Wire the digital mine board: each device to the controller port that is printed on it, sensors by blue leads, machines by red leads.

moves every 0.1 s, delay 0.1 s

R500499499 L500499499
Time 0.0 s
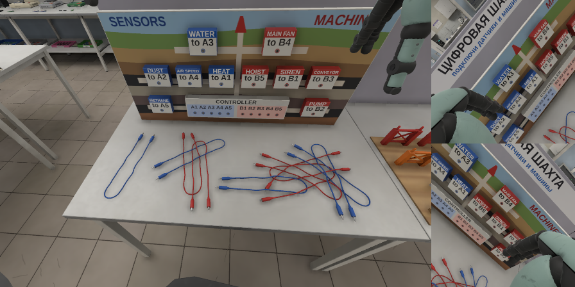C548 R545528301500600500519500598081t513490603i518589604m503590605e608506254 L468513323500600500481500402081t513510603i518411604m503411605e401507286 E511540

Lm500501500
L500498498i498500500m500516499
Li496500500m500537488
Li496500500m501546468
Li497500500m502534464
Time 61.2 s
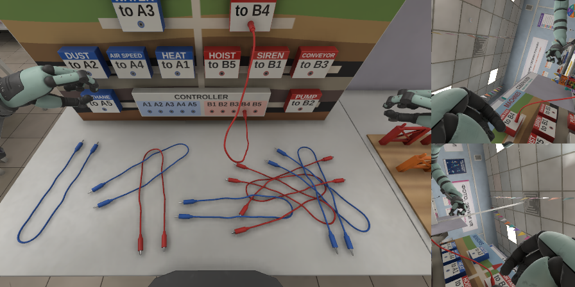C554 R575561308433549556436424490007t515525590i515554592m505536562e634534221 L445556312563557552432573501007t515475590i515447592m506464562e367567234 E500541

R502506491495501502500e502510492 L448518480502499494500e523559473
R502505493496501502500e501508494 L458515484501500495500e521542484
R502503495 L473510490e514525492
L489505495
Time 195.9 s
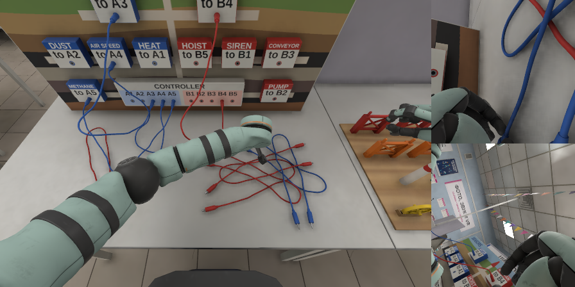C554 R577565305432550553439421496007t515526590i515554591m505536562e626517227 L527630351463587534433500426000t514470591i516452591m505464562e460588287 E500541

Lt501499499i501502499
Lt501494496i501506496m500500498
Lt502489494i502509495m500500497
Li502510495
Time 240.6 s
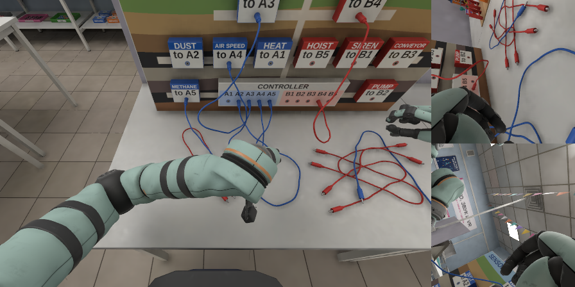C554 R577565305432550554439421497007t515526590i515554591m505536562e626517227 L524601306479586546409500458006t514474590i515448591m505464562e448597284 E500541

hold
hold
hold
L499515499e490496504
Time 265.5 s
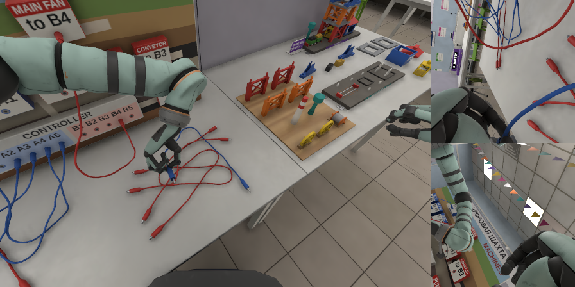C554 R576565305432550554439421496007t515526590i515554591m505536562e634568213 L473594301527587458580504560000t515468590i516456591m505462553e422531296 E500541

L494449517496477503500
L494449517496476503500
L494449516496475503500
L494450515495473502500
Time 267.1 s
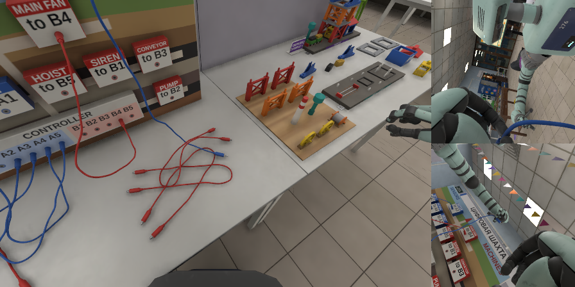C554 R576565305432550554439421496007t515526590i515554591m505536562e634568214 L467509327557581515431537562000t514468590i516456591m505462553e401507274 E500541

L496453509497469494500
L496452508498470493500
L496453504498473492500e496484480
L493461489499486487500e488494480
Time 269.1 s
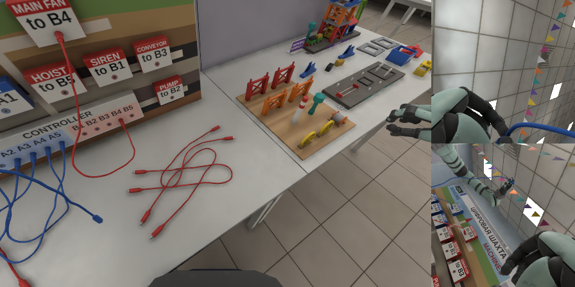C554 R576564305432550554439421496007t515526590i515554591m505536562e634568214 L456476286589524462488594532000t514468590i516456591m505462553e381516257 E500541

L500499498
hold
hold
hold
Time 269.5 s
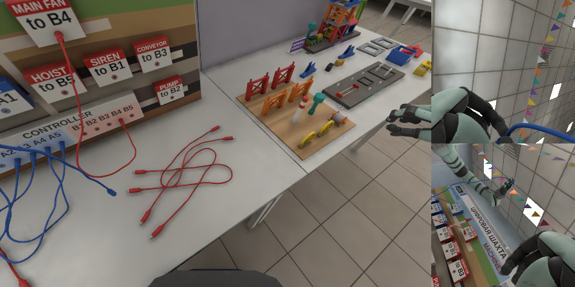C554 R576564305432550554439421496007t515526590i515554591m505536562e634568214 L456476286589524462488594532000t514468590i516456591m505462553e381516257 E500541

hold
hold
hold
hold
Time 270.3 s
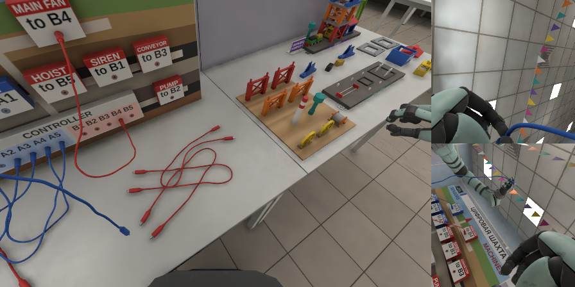C554 R576564305432550554439421496007t515526590i515554591m505536562e634568214 L456476286589524462488594532000t514468590i516456591m505462553e381516257 E500541

hold
hold
hold
hold
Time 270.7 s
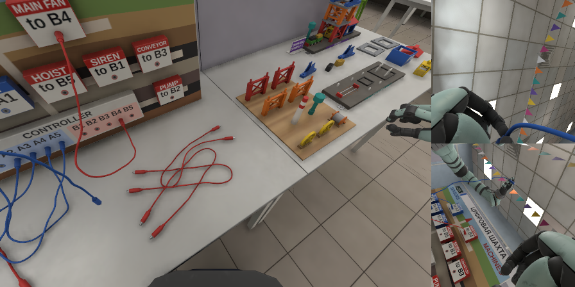C554 R576564305432550554439421496007t515526590i515554591m505536562e634568214 L456476286589524462488594532000t514468590i516456591m505462553e381516257 E500541

hold
hold
hold
hold
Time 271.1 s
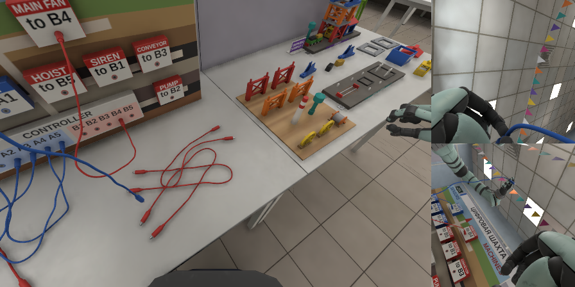C554 R576564305432550554439421496007t515526590i515554591m505536562e634568214 L456476286589524462488594532000t514468590i516456591m505462553e381516257 E500541

hold
hold
hold
hold
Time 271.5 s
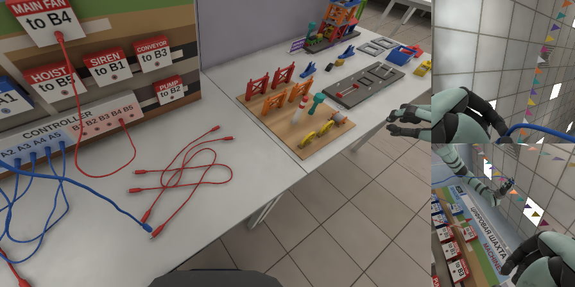C554 R576564305432550554439421496007t515526590i515554591m505536562e634568214 L456476286589524462488594532000t514468590i516456591m505462553e381516257 E500541

hold
hold
hold
hold
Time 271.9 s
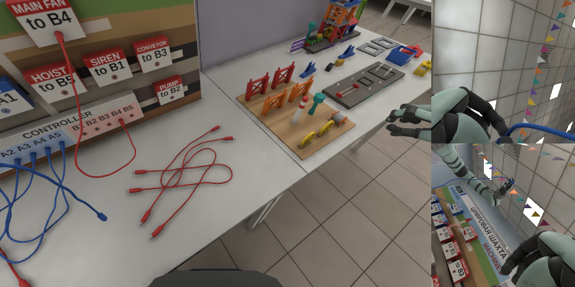C554 R576564305432550554439421496007t515526590i515554591m505536562e634568214 L456476286589524462488594532000t514468590i516456591m505462553e381516257 E500541

hold
hold
hold
hold
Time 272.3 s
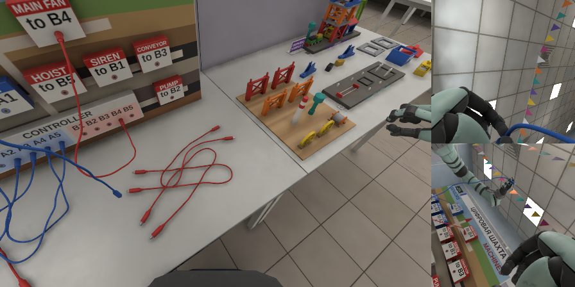C554 R576564305432550554439421496007t515526590i515554591m505536562e634568214 L456476286589524462488594532000t514468590i516456591m505462553e381516257 E500541

hold
hold
hold
hold
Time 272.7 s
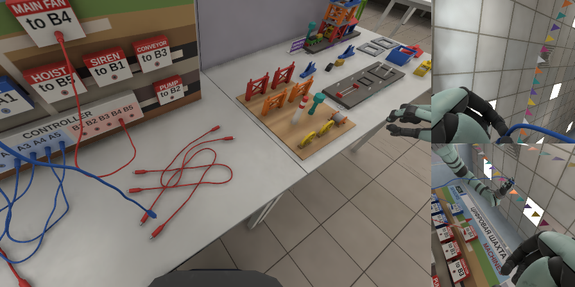C554 R576564305432550554439421496007t515526590i515554591m505536562e634568214 L456476286589524462488594532000t514468590i516456591m505462553e381516257 E500541

hold
hold
hold
hold
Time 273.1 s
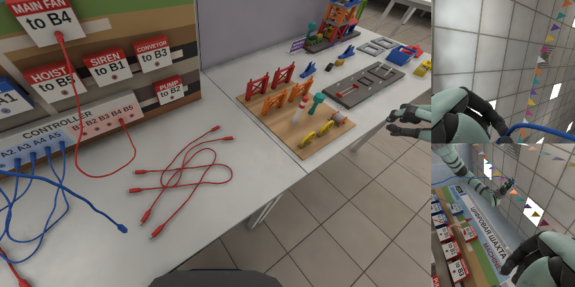C554 R576564305432550554439421496007t515526590i515554591m505536562e634568214 L456476286589524462488594532000t514468590i516456591m505462553e381516257 E500541

hold
hold
hold
R491497499500500498500 L487514496500496500500
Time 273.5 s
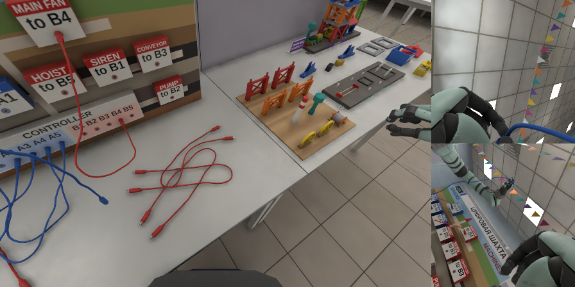C554 R576564305432550554439421496007t515526590i515554591m505536562e634568214 L456476286589524462488594532000t514468590i516456591m505462553e381516257 E500541

R480495499499500496500 L475530494500491500500
R470492498498499494500 L465540492500488500500
R464491498498499493500 L461544491500487500500
R463492499498499493500 L462546492501487501500
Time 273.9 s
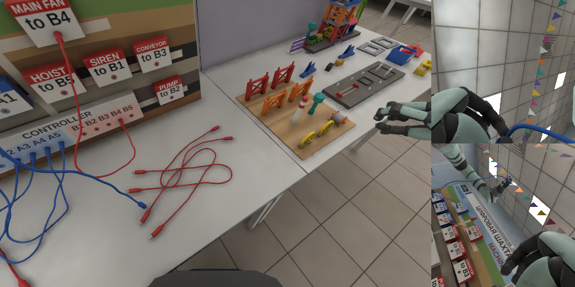C554 R569563305435555552434425497007t515526590i515554591m505536562e635563216 L447488285593524473485594530000t514468590i516456591m505462553e374522244 E500541

R464492499497499493500 L463546492501487501500
R464492499497499493500 L464546492500487501500
R464492499498499494500 L464545492500487501500
R469493499498500494500 L468539493501489501500
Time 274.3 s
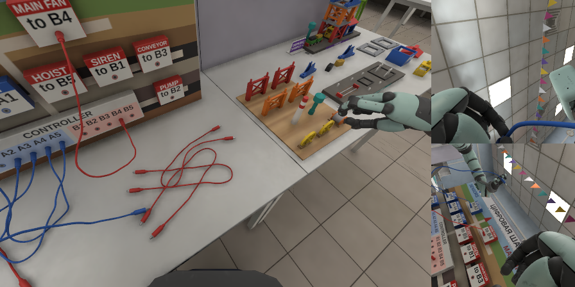C554 R552561305441564549426432499007t515526590i515554591m505536562e636550225 L431509282597523493479594526000t514468590i516456591m505462553e370526223 E500541

R474494499498500495500 L474532494501491501500
R477495499498500496500e493477520 L477529495500491502500e501503486
R479494499498500496500e494487520 L479529495500491502500e500504487
R480494499498500496500e495493521 L481528494501491503500e501503489
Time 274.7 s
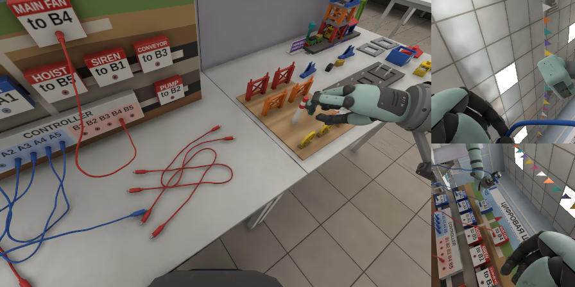C554 R540559305446570546421439501007t515526590i515554591m505536562e633537235 L418525281597524510475594522000t514468590i516456591m505462553e371527213 E500541

R479494499498500496500e495496523 L481527494501491504500
R475493499498500495500e492496529 L480532493502488506500
R469492499497499494500e487493537 L478542491503482511500
R464492498497499493500e483491542 L477549490502478515500
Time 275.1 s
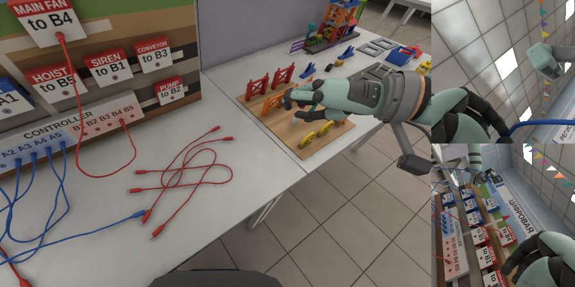C554 R528557305452576543416445503007t515526590i515554591m505536562e629533250 L408542278591530530464591518000t514468590i516456591m505462553e373528204 E500541

R463492498496500493500e477489544 L478551489500477517500
R465492499497501493500e477507548 L481547489498478517500
R470493499498501494500e474541553 L484540491496480515500
R475492501497501496500e471548550 L487536493494481514500e509485491
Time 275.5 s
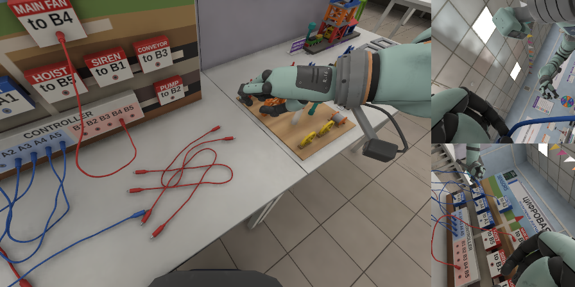C554 R514555304460583539411454505007t515526590i515554591m505536562e622532265 L399562275569547555442581503000t514468590i516456591m505462553e377526195 E500541

R474492502497502496500e463533544 L486539493492480514500e509475501
R468493500497501494500e455519542 L483545493490477514500e508476508
R464492499496501494500e451508538 L479547497488476512500e502486512
R463492499496501493500e450499531 L477548504488478510500
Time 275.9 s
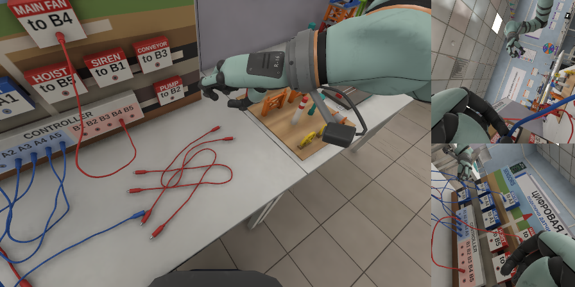C554 R501552305467588535408462509007t515526590i515554591m505536562e605548286 L390582273538566565430566474000t514468590i516456591m505462553e380518194 E500541

R464493499496501493500e452493524 L474542517490484507500
R465493499496501494500e452494519 L472534531494491504500
R469494499496501495500e456497515 L472528540498496502500
R474494499497501496500e464495510 L474523543
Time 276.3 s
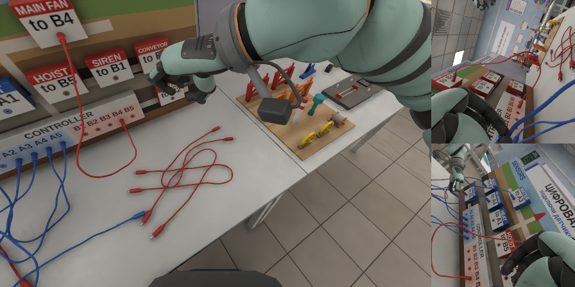C553 R483550305478594528404474513007t515526590i515554591m505536562e578546299 L376605283514578561434553448000t514468590i516456591m505462553e372525211 E500541

R480495499498500497500 L479516538500499501500
R486495498499500498500 L485510528
R492496498499501499500 L492504516
L498499506
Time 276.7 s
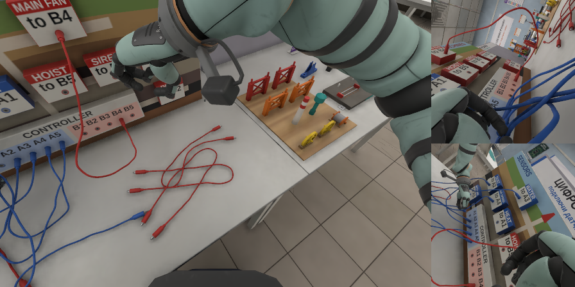C554 R475548304483595525403479514007t515526590i515554591m505536562e571542300 L368612296513578561434552447000t514468590i516456591m505462553e369530222 E500541

hold
hold
hold
hold
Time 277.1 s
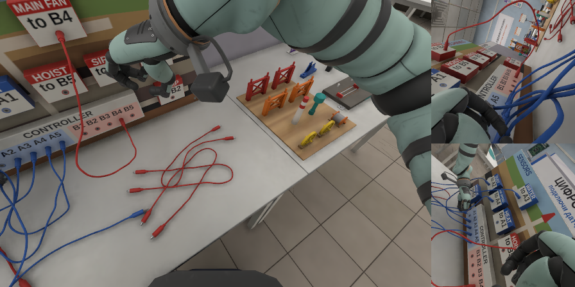C554 R474548305484596524403479515007t515526590i515554591m505536562e569542300 L367612298513578561434553447000t514468590i516456591m505462553e369531225 E500541

L502497500
R502498498
L502497500
R502498499
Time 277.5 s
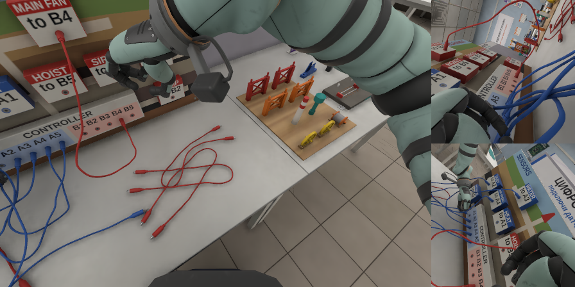C554 R474548305483596524403479515007t515526590i515554591m505536562e570542300 L367612298513578561434553447000t514468590i516456591m505462553e369531224 E500541

hold
hold
L499500501
L497501503
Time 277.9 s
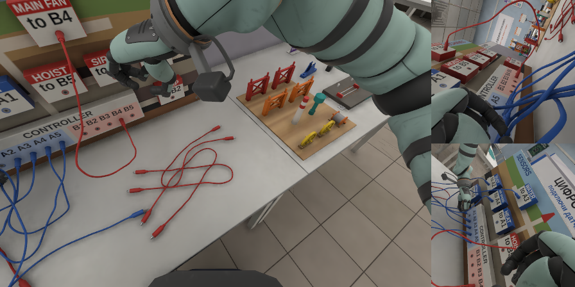C554 R474548305483596524403479515007t515526590i515554591m505536562e570542300 L367612298513578561434553447000t514468590i516456591m505462553e369531224 E500541

L497500503
L499499502
L499498502
L498498503
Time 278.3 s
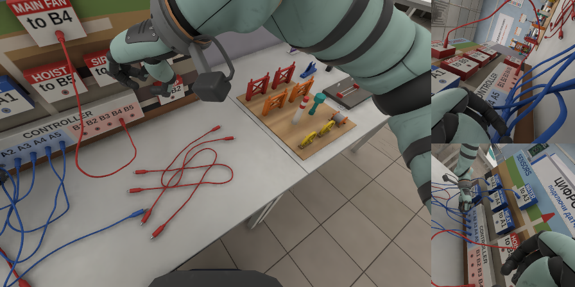C554 R474548305483596524403479515007t515526590i515554591m505536562e570542300 L366613300513578561434553447000t514468590i516456591m505462553e369532226 E500541

L498497504
L497496504
L496497505
L497498506
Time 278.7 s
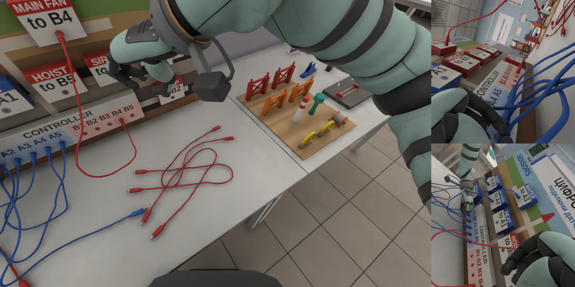C554 R474548305483596525403479515007t515526590i515554591m505536562e570542300 L364612302513578561434553447000t514468590i516456591m505462553e369533228 E500541

L497498507
L496498507
L497499506
L498498504
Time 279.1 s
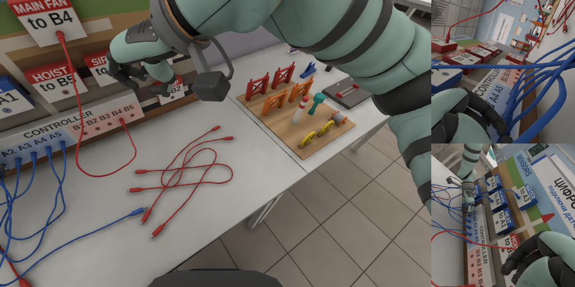C554 R474548305483595525403479515007t515526590i515554591m505536562e569542301 L363612304513578561434553447000t515469589i516456591m505462553e368534230 E500541

hold
hold
L497499505
L497499507
L497499507
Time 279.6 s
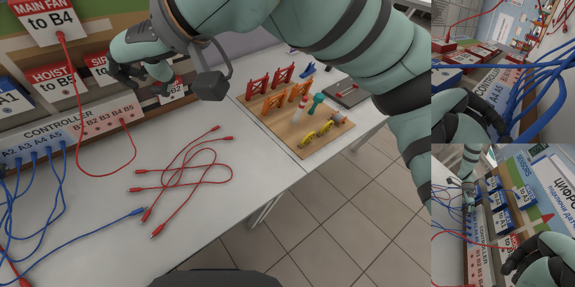C553 R474548305483595525403479515007t515526590i515554591m505536562e569542301 L363612304513578561434553447000t515469589i517456591m505462553e368534231 E500541

hold
L499498502
L501498497
L502498496
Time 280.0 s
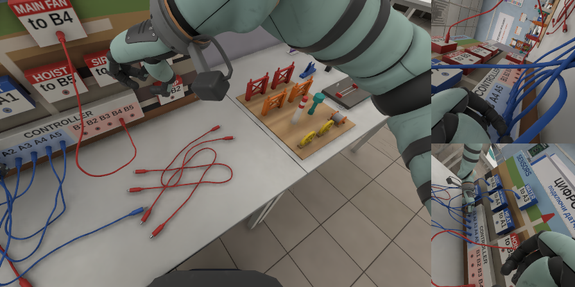C554 R474548305483596524403479515007t515526590i515554591m505536562e569542301 L363612304513578561434553447000t515469589i517456591m505462553e368534231 E500541

hold
hold
hold
Lt501493497i501506496m500501502
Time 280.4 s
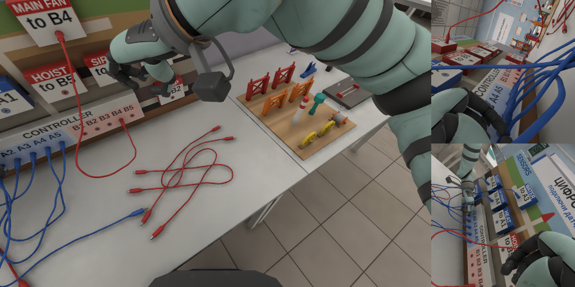C554 R474548305483596524403479515007t515526590i515554591m505536562e570542300 L364612303513578561434553447000t515468590i516456591m505462553e369533229 E500541

Lt501500499i500498499m500502506
Lt500505501i498492500m500500507
Lt500506501i498491500m500499506
Lt500506501m500500505
Lt500503500i499497500m500500502
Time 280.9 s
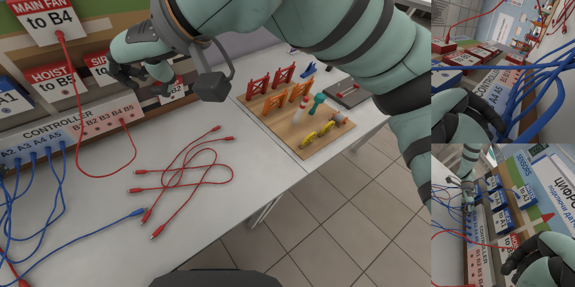C554 R474548305483596524403479515007t515526590i515554591m505536562e570542300 L364612303513578561434553447004t515472590i515449591m505463560e369533229 E500541

Lt500501500m500500501
L499496498
L493488489i500501500
L489479477
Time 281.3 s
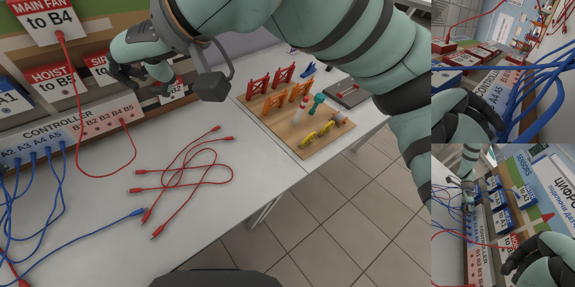C554 R474548305483596524403479515007t515526590i515554591m505536562e570542300 L363611302513578561434553447008t514475591i515446591m505463562e369532226 E500541

L495474464
L505472454
L518474451
L528478452
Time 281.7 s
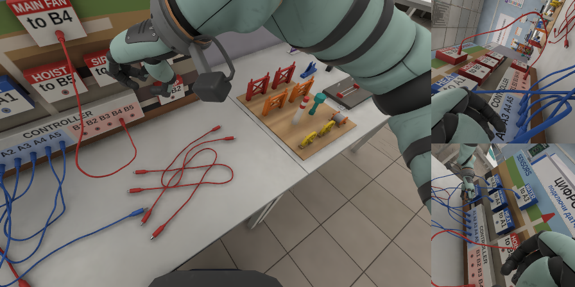C554 R474548305483596524403479515007t515526590i515554591m505536562e570542300 L361602288512578561434552446008t514475591i515447592m505463562e372526214 E500541

L533480455
L536481458e524472475
L537482460e525467488
L536482464t500499500e525466498
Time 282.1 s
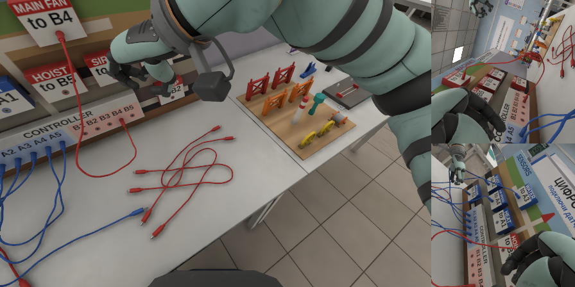C554 R474548305483596524403479515007t515526590i515554591m505536562e570542300 L375594268512578561434552446008t514475591i515447592m505463562e382514197 E500541

L530485469t502501500e520468516
L521486471e514471530
L511489475t508506501e508482523
Lt511507501
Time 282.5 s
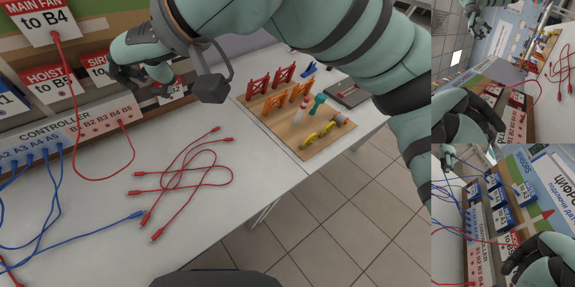C554 R474548304484596524403480515007t515526590i515554591m505536562e570541297 L388589257513578560433552447003t507470590i515447592m505463562e390500199 E500541

Lt512507500
Lt514508500
L502492481t516508500
Lt517508500
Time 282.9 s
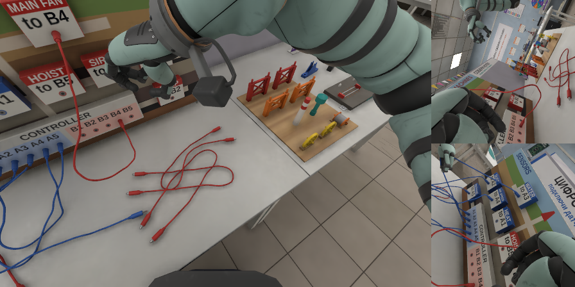C554 R475548303484596524403480515007t515526590i515554591m505536562e570541297 L389589256516578560432553449004t508472589i515447592m505463562e391499202 E500541

Lt517508500
hold
hold
hold
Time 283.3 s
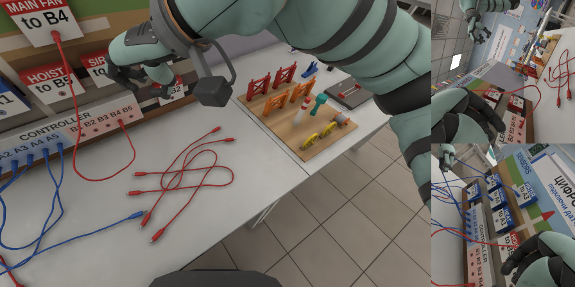C554 R475548303484596524403480515007t515526590i515554591m505536562e570541296 L389588256516578560432553449005t510473589i515447592m505463562e390499202 E500541

Lt515508500
Lt514508500
Lt514509500
L499493484t514510500
L495494492t514511500
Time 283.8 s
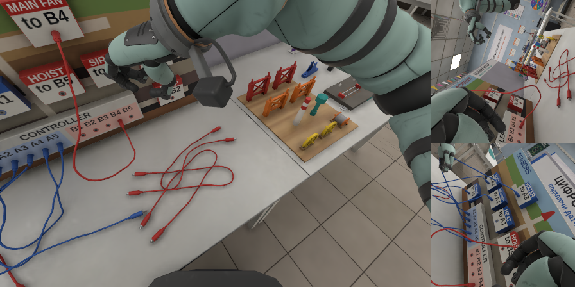C554 R475548303484596524403480515007t515526590i515554591m505536562e570541296 L389588256516578561432553450006t511473589i515447592m505463562e390499202 E500541

L491495502
L487498515t513509500
L485499522
L487500522t506506500
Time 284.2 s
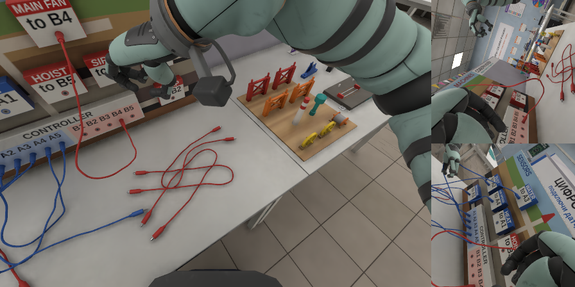C554 R474548304483595525403479515007t515526590i515554591m505536562e570542299 L385589264515578561433553449012t519479589i515447592m505463562e387502207 E500541

L492501519t501503500
L497501511t497498501
Lt493492501
Lt492491501
